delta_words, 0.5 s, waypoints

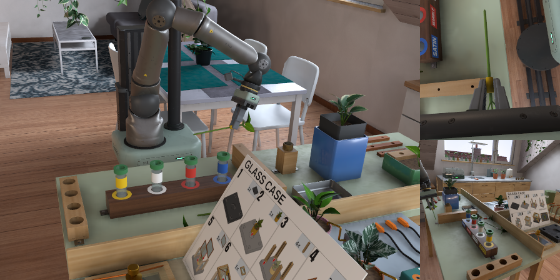R 106 586 1449, -34 90 -29, -33 17 93, 12. Camera 711, 2 41 91, 100 -4 0

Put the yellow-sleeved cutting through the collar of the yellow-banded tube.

R left 12 up 184 near 14 tipnear 2 cw 4 tipright 3 close 1
